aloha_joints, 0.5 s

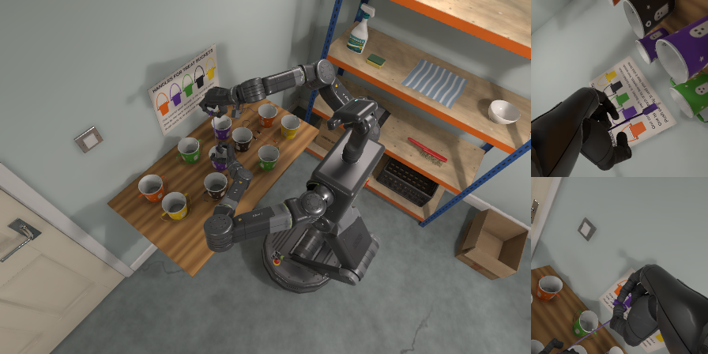R joints 131 -8 -92 64 83 -69 59, 506 195 1299, 29 11 -95, 89 33 31, 0, tips 18 36 106, 19 54 108, 6 45 62, -10 43 56, -22 42 51. L joints 100 59 -121 129 -23 -49 27, 526 188 1046, 96 25 -12, -26 97 0, 11, tips 17 -29 107, 17 -66 107, 7 -44 74, -10 -40 66, -21 -39 60. Torso joints 303. Base. Camera -79 730 2143, 26 -45 -85, -80 -60 7
[1.752, 1.033, -2.111, 2.247, -0.404, -0.859, 0.478, 0.12, 0.017, -0.029, 0.107, 0.017, -0.066, 0.107, 0.007, -0.044, 0.074, -0.010, -0.040, 0.066, -0.021, -0.039, 0.060, 2.294, -0.137, -1.599, 1.118, 1.442, -1.196, 1.038, 0.00, 0.018, 0.036, 0.106, 0.019, 0.054, 0.108, 0.006, 0.045, 0.062, -0.010, 0.043, 0.056, -0.022, 0.042, 0.051, 0.303, 0.000, 0.000, 0.000]

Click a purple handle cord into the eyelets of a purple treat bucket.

[1.750, 1.033, -2.111, 2.246, -0.405, -0.858, 0.479, 0.12, 0.017, -0.028, 0.107, 0.017, -0.066, 0.107, 0.007, -0.044, 0.075, -0.010, -0.040, 0.066, -0.021, -0.039, 0.059, 2.294, -0.137, -1.599, 1.117, 1.442, -1.196, 1.038, 0.00, 0.018, 0.049, 0.099, 0.022, 0.039, 0.097, 0.006, 0.045, 0.062, -0.010, 0.043, 0.056, -0.022, 0.042, 0.051, 0.303, 0.000, 0.000, 0.000]
